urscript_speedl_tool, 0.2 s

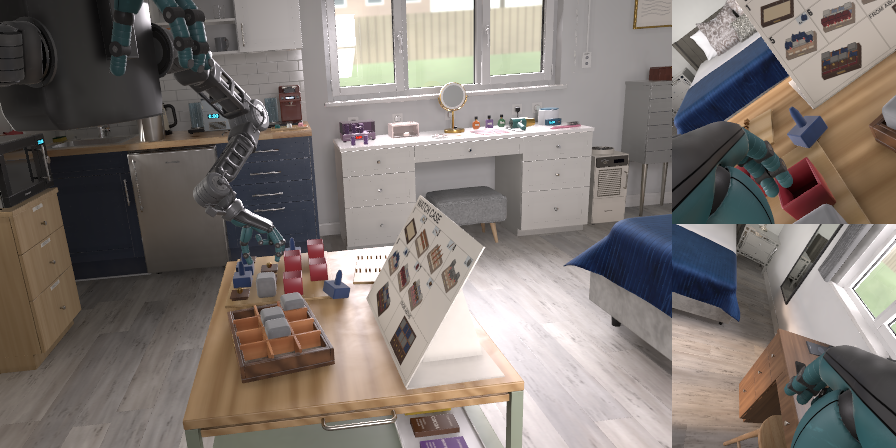R -192 -16 625, 0 100 0, 91 0 -41, 96, tips 15 -12 123, 21 106 124, 4 106 125, -13 107 122. L -226 478 1388, 5 100 -1, -99 5 -9, 57, tips 15 -11 124, 24 -83 125, 7 -83 126, -10 -40 66. Base. Camera 590, -2 28 96, 100 7 0

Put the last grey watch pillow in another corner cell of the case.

speedl(in_tool([0.000, 0.000, 0.000, 0.00, 0.00, 0.00]), a=5) # right
rq_move(0) # right
set_thumb([0.000, 0.000, 0.000]) # right
set_index([0.000, 0.000, 0.000]) # right
set_middle([0.000, 0.000, 0.000]) # right
set_ring([0.000, 0.000, 0.000]) # right
speedl(in_tool([-0.031, 0.006, 0.035, 0.00, 0.00, 0.05]), a=5) # left
rq_move(102) # left
set_thumb([0.000, 0.000, 0.000]) # left
set_index([0.000, 0.000, 0.000]) # left
set_middle([0.000, 0.000, 0.000]) # left
set_ring([0.000, 0.000, 0.000]) # left
set_base([0.000, 0.000, 0.00])
